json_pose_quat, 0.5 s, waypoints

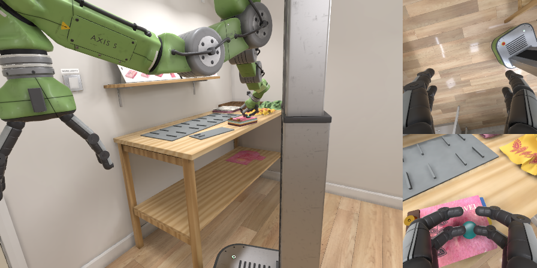R 143 -743 55, 43 -51 -74, -77 -64 0, 18, tips 19 -18 130, 18 17 131, -18 14 129, -18 -15 129. L 290 513 192, 0 0 -100, -56 -83 0, 126, tips 18 74 147, 18 -74 147, -18 -74 147, -18 74 147. Base. Camera -43 743 324, 32 -91 -25, -95 -31 -7
{"right": {"position": [0.143, -0.743, 0.055], "rotation": [0.152, 0.844, -0.399, 0.323], "gripper": 0.018, "thumb": [0.019, -0.018, 0.130], "index": [0.018, 0.017, 0.131], "middle": [-0.018, 0.014, 0.129], "ring": [-0.018, -0.015, 0.129]}, "left": {"position": [0.290, 0.513, 0.192], "rotation": [0.002, 0.955, -0.295, 0.001], "gripper": 0.126, "thumb": [0.018, 0.074, 0.147], "index": [0.018, -0.074, 0.147], "middle": [-0.018, -0.074, 0.147], "ring": [-0.018, 0.074, 0.147]}, "base": [0.000, 0.000, 0.000]}

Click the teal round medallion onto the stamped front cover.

{"right": {"position": [0.144, -0.741, 0.059], "rotation": [0.150, 0.846, -0.396, 0.325], "gripper": 0.040, "thumb": [0.019, -0.028, 0.131], "index": [0.018, 0.028, 0.131], "middle": [-0.018, 0.030, 0.131], "ring": [-0.018, -0.037, 0.133]}, "left": {"position": [0.290, 0.509, 0.195], "rotation": [0.000, 0.955, -0.295, 0.000]}, "base": [0.000, 0.000, -0.001]}
